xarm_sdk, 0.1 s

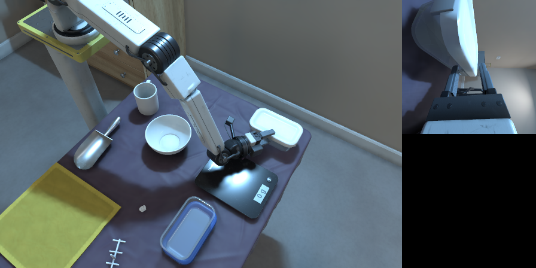R 698 148 761, 49 85 -17, 8 15 99, 38. Camera 806 -425 1557, -31 48 -82, 84 55 1
arm.set_servo_cartesian([698.3, 148.0, 761.0, 99.9, 0.3, 149.9])
arm.set_gripper_position(472)

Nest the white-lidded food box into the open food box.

arm.set_servo_cartesian([698.3, 147.9, 761.1, 99.9, 0.3, 149.9])
arm.set_gripper_position(0)
